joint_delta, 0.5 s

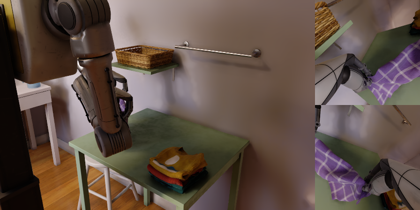R joints 8 5 -65 115 -31 -115 86, 390 -20 187, 0 0 -100, 85 -53 0, 0, tips 18 45 135, 24 59 137, 2 53 136, -12 50 131. L joints 70 60 -117 109 -2 -24 93, 557 184 186, 0 0 -100, -77 64 0, 0, tips 19 -51 131, 27 -62 136, 5 -58 135, -11 -53 131. Torso joints 906. Base. Camera -352 -831 662, 72 59 -36, 64 -77 0

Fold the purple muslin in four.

R457454527533427498392500t504532485i497479491m503489494r500501501 L543528476552521489495500t502481490i495520492m501507496r500500500 B500500500
